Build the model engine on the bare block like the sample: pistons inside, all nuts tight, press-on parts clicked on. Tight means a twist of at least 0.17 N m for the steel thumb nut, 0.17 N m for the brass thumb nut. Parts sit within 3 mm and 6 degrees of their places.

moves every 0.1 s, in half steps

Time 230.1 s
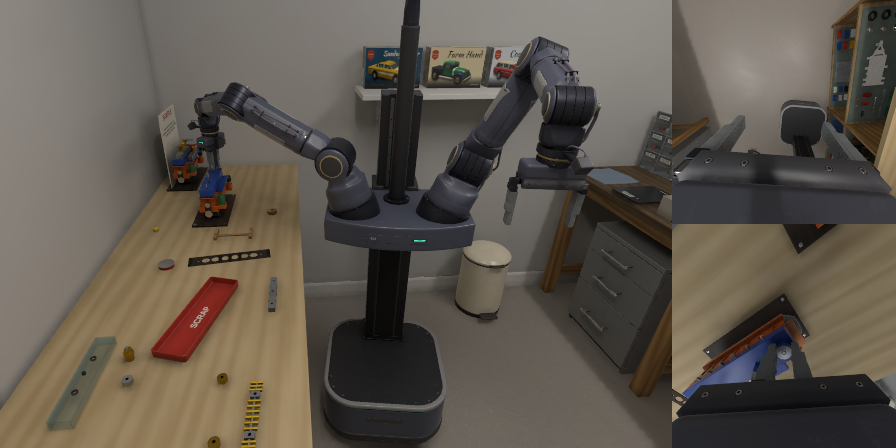C528 R383641627500600500547500588020e426564565 L602597434500600500400500507110e621529509

R501496502500610500500
R501496502500612500500
R501496502500612500500
R501496502500612500500e490518491
R501496502500612500500
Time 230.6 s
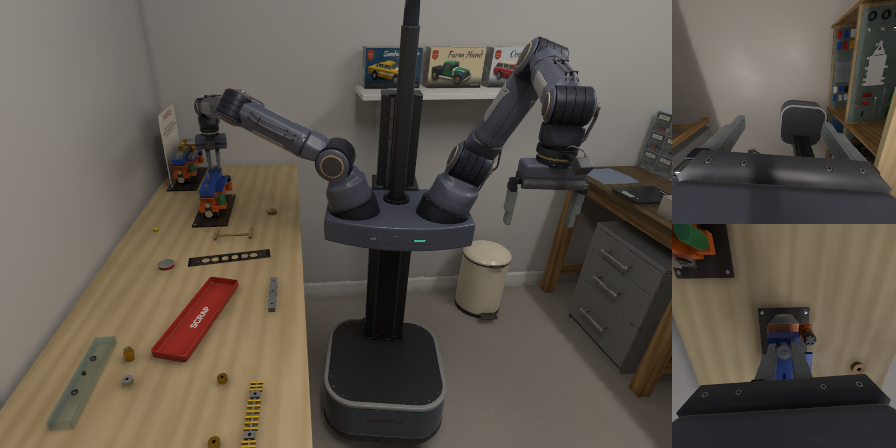C528 R383641627500600500600500507020e424568563 L602597434500600500400500507110e621529509

R501496502500612500500
R501496502500610500500
R501496502500612500500
R501496502500610500500e491518494
R501496502500612500500
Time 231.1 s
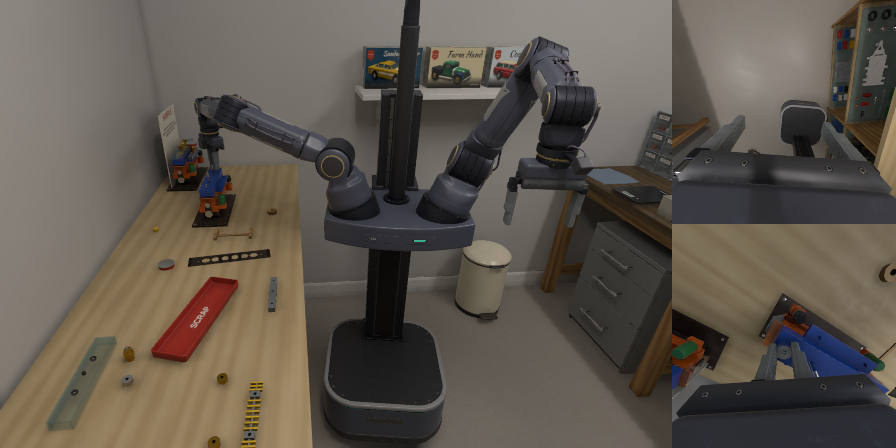C528 R383641627500600500560500420020e422572561 L602597434500600500400500507110e621529509

R501496502500610500500
R501496502500612500500
R501496502500610500500
R502496500500604500500e491518496
R502496500500568500500
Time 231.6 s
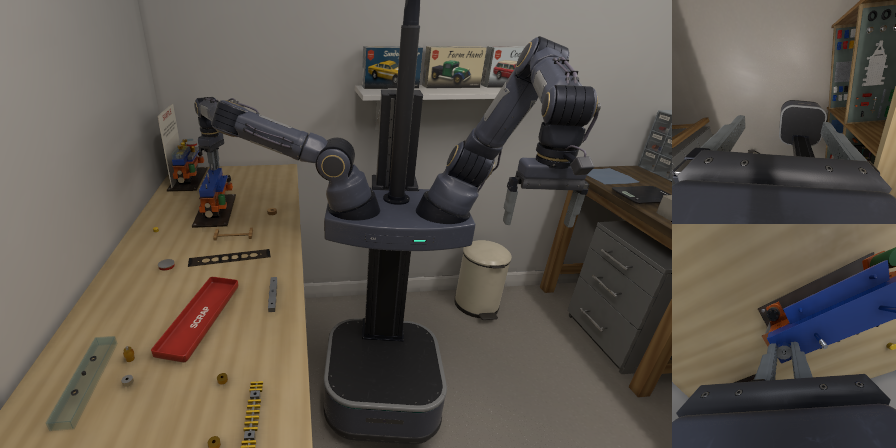C528 R383641627500600500470500405020e421575560 L602597434500600500400500507110e621529509

R502496500500526500500
R501496502500504500500
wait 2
R502496500500500500510
R502496500500500500508
hold
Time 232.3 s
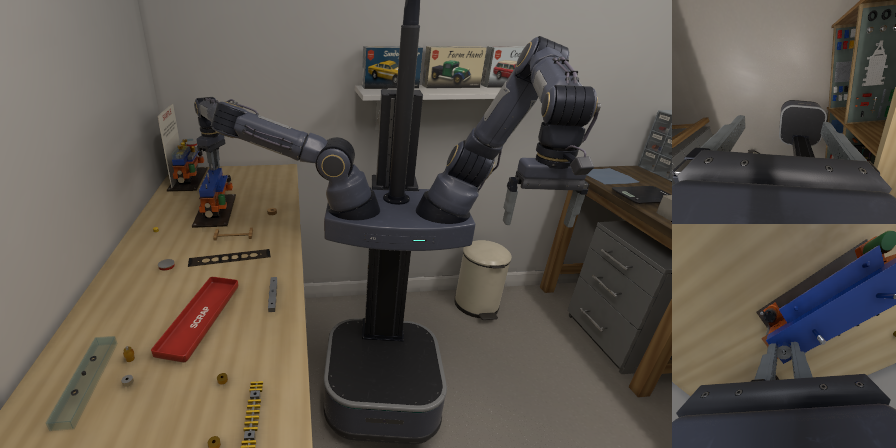C528 R383641627500600500465500406024e420576559 L602597434500600500400500507110e621529509

hold
R502498500500492500500
R503500503500456500500
R503500503500416500500
R502498500500398500500
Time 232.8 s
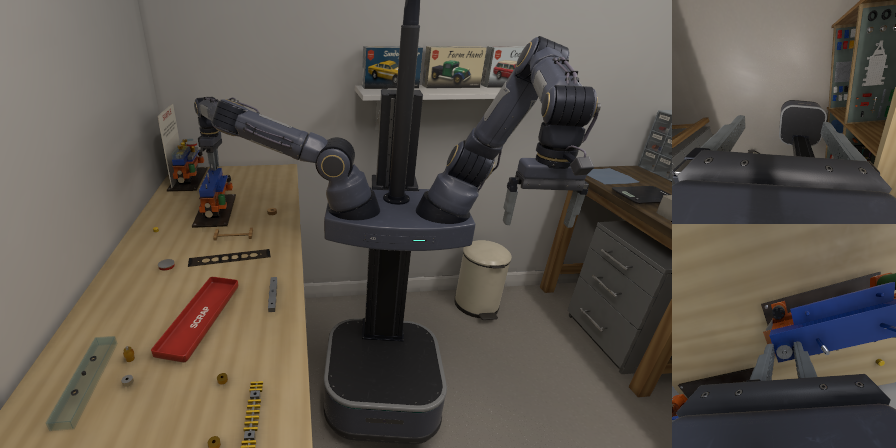C528 R383641628500600500504500400028e421575560 L602597434500600500400500507110e621529509

R502496500500392500500
R502498500500392500500e505490505
R504498501500390500500
R502498500500392500500
R503498503500390500500
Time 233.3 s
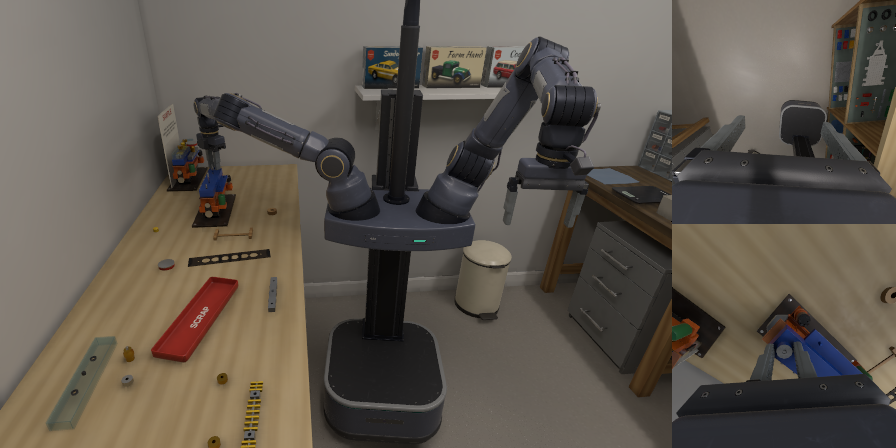C528 R382640627500600500585500448028e423571561 L602597434500600500400500507110e621529509

R502500500500392500500e505488505
R502498500500392500500
R502498500500392500500
R504498501498392500500e506490508
R504498501500394500500
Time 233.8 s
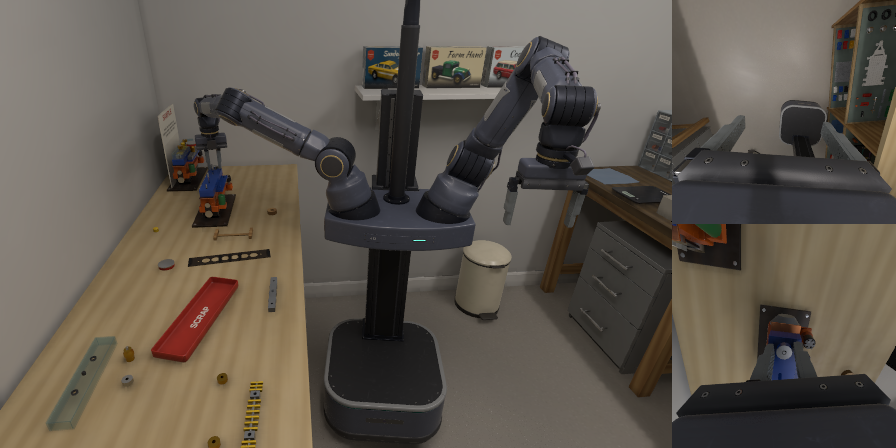C528 R383640627500600500591500542028e424568563 L602597434500600500400500507110e621528509

R502498500500390500500
R502498500500394500500
R501498502500390500500
R501498502500390500500e506492508
R502498500500392500500
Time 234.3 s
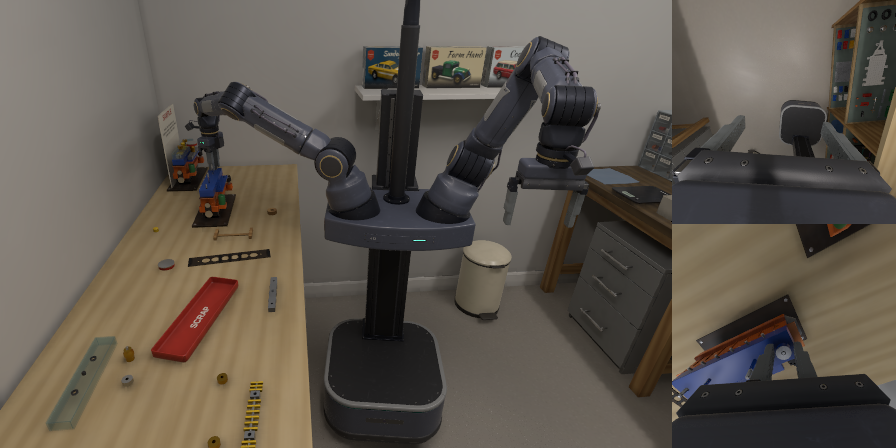C528 R383640628500600500515500599028e427564565 L602597434500600500400500507110e621528509

R502498500500392500500
R502498500500392500500
R502498500500392500500
R504498501500390500500
R504498501498394500500
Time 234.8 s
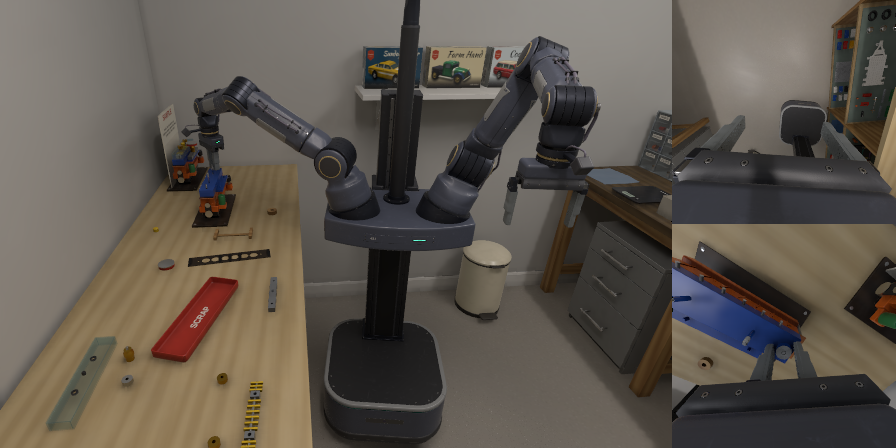C528 R383640627500600500427500568028e429561568 L602597434500600500400500507110e621529509

R502498500500400500500e504494507
R500498500500434502500
hold
R504498501500496500500
R504498501500500500495
hold
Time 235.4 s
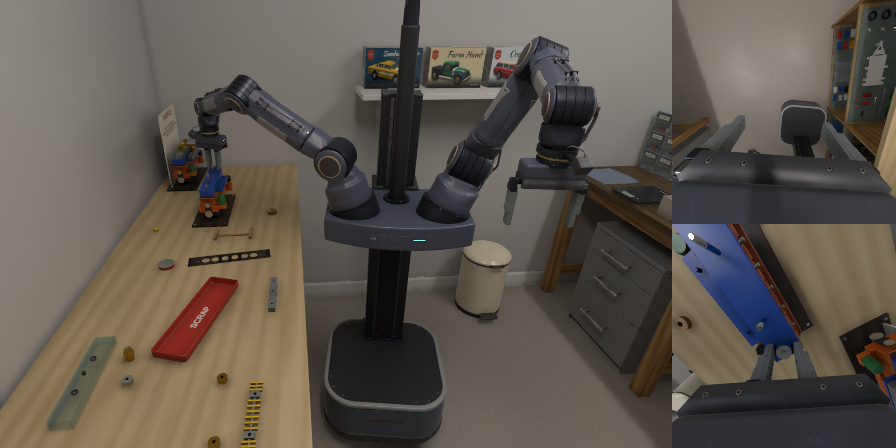C528 R383640627500600500406500535028e430560569 L602597434500600500400500507110e621528509

hold
hold
hold
R501498502500500500495
hold
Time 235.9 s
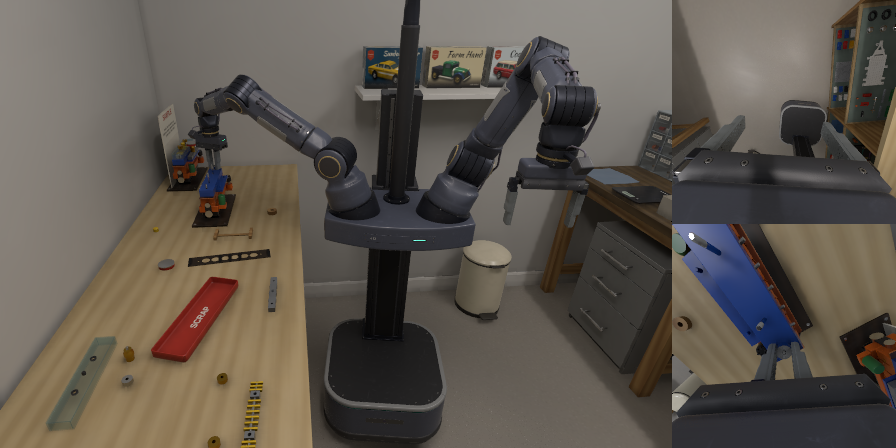C528 R383640627500600500406500535020e430560569 L602597434500600500400500507110e621528509

R501498502500500500495
hold
R501498502500500500495
R501498502500508500500
R501498502500544500500
R501498502500582500500
R501498502500600500500
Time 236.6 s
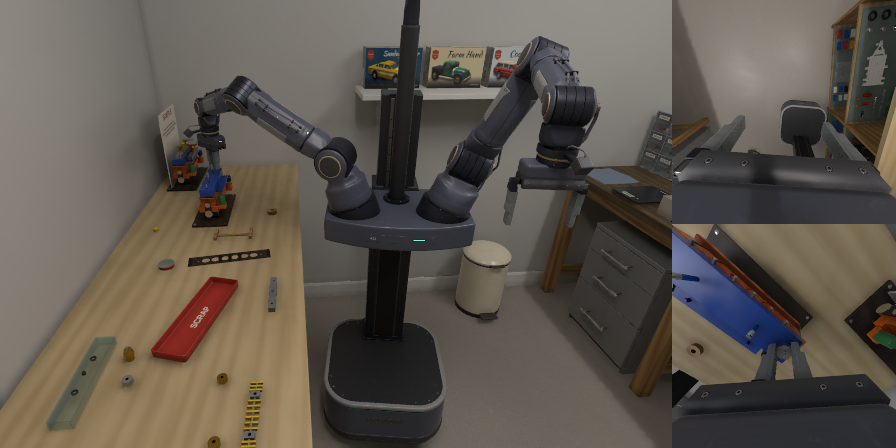C528 R383640627500600500427500568020e429560569 L602597434500600500400500507110e621528509

R501498502500606500500
R501498502500606500500
R501498502500608500500
R502498500500608500500e487516486
R502498500500608498500
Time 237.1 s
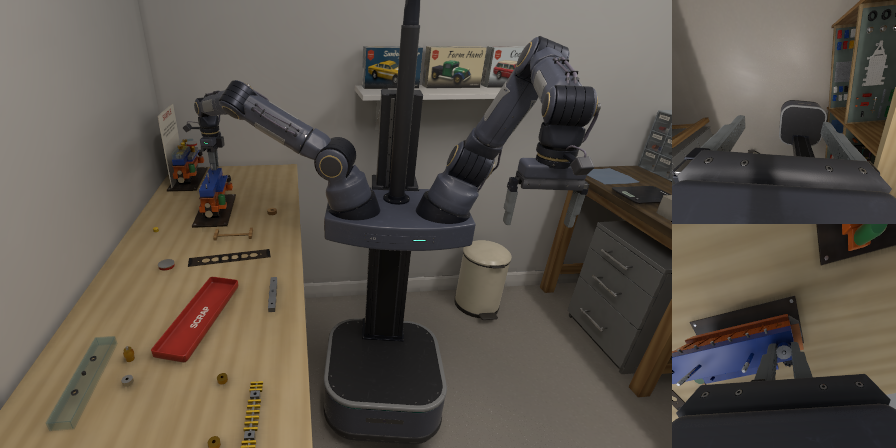C528 R383641627500600500515500599020e427563566 L602597434500600500400500507110e621528509

R502498500500608498500
R501498502500606500500
R501498502500606500500
R501498502500608500500
R502498500500606500500e490516489
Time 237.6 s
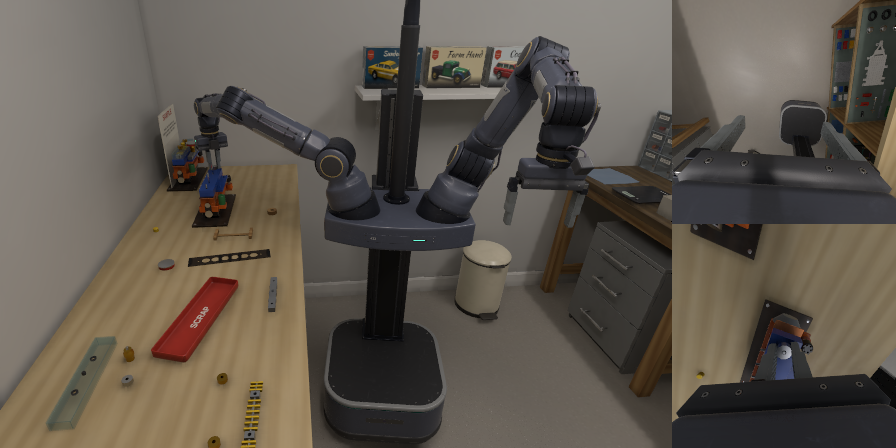C528 R383641627500600500589500545020e425567564 L602597434500600500400500507110e621528509

R502498500500606500500
R502498500500606500500
R502498500500606500500
R502498500500606500500
R502498500500606500500e492518492
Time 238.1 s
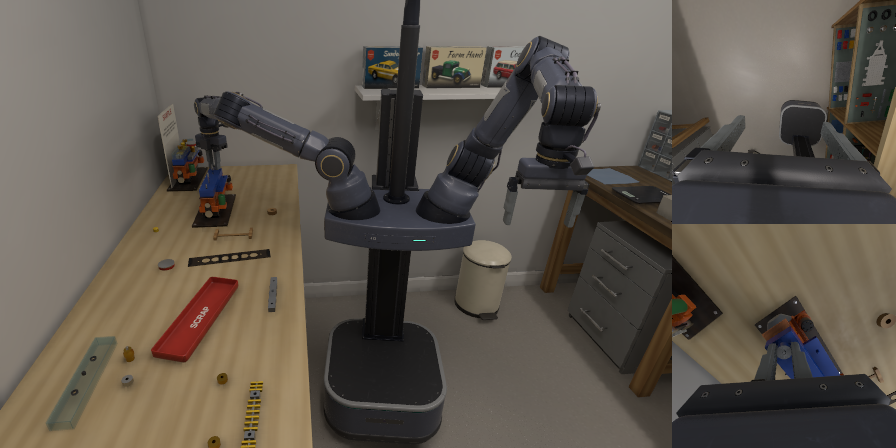C528 R383641627500600500588500453020e423570562 L602597434500600500400500507110e621528509

R501498502500606500500
R501498502500608500500
R501498502500608500500
R501498502500602500500
R501498502500566500500
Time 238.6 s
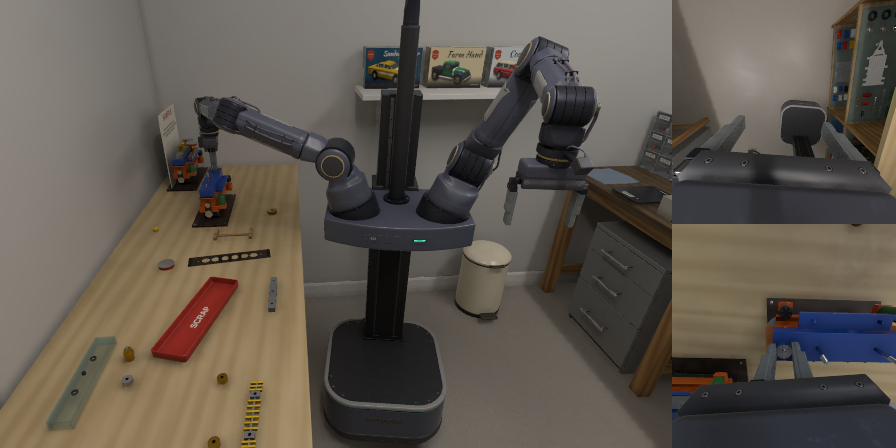C528 R383640627500600499516499401021e422573561 L602597434500600500400500507110e621529509

hold
hold
hold
R504498501500544500500e495510495
R504498501500580500500
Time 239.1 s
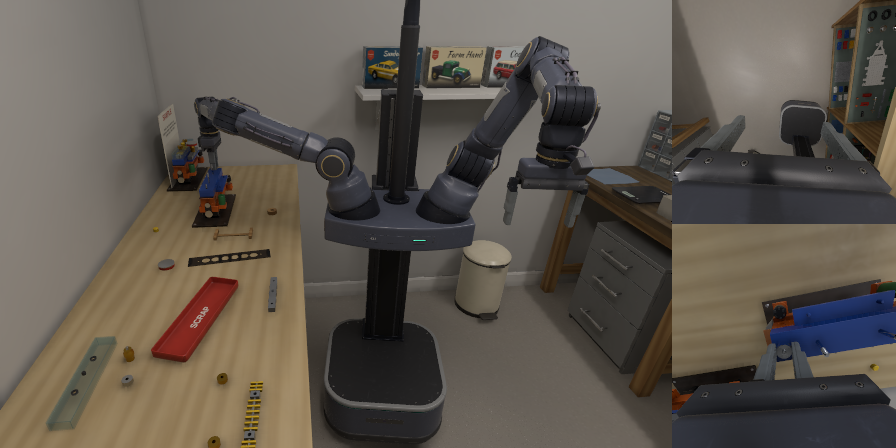C528 R383640627500600499492499400021e421574560 L602597434500600500400500507110e621529509

R502498500500564500504
hold
hold
R502500500500500500500
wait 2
R502500500500528500500
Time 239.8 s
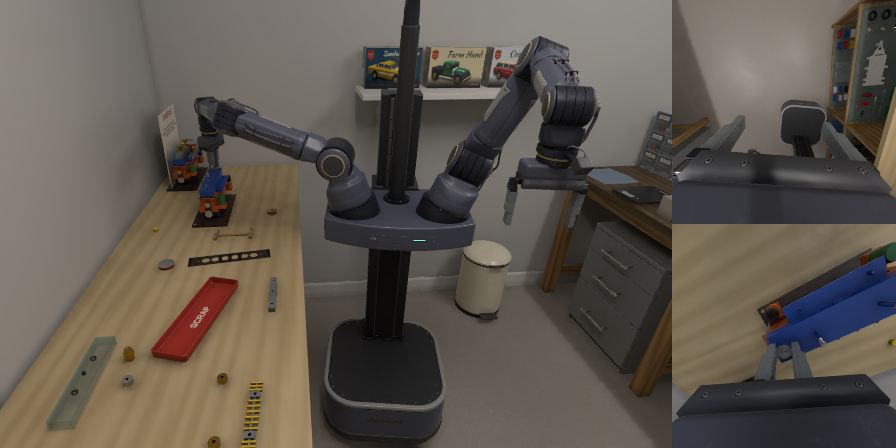C528 R383640627500600500471500404020e421575560 L602597434500600500400500507110e621528509

R502500500500552500500
R502498500500542500500
R502498500500518500500
hold
R502498500500502500504
R502498500500502500510
R502498500500502500508
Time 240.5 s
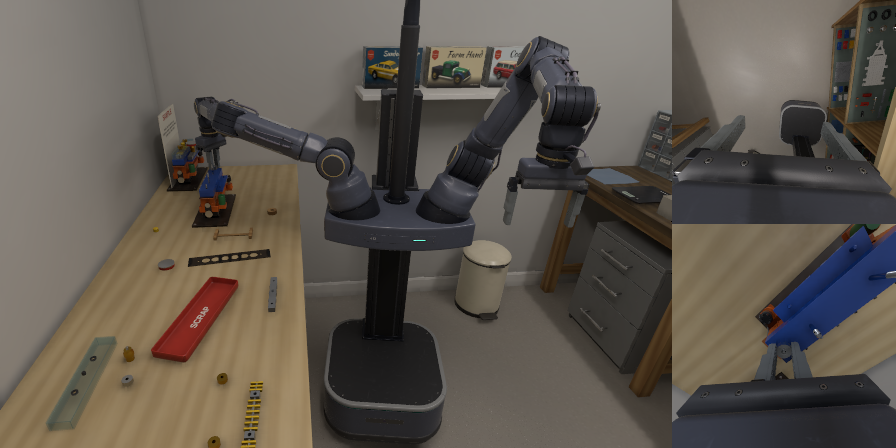C528 R383640627500600500449500414020e421576560 L602597434500600500400500507110e621528509

hold
hold
R502494500
R503472497
R505448489500498500508
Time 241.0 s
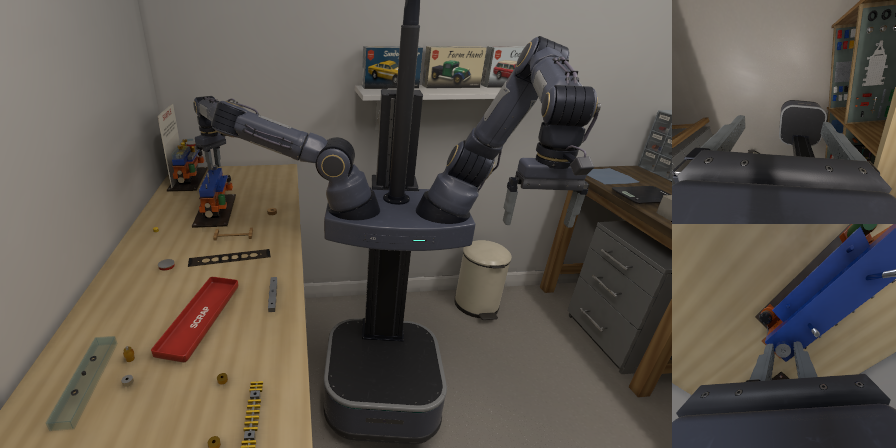C528 R382639627500600500449500414028e421575559 L602597434500600500400500507110e621528509

R505436464500484500500e511464466
R505440437500470500500e514458444
R502460416500462500500e518454426
R506482411500462500500e521458423
R506496411500462500500
